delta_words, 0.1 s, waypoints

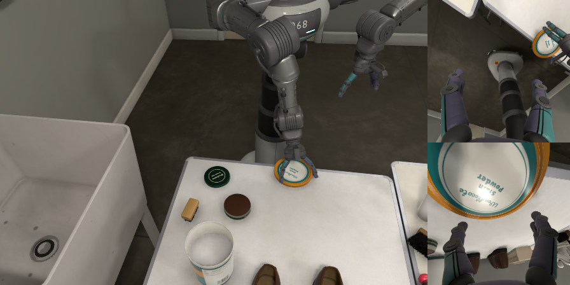R 177 737 580, 14 88 -45, 99 -12 6, 83, tips 0 -47 96, 8 46 97, -8 47 97. L 335 547 708, 0 100 0, -96 0 -27, 83, tips 0 50 96, 8 -49 97, -8 -49 97. Camera 766, -6 71 70, 100 8 0

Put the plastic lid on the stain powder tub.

R left 8 up 20 away 31 tipnear 6 cw 10 tipright 20 close 29t500514500i500483500m500483500 L right 0
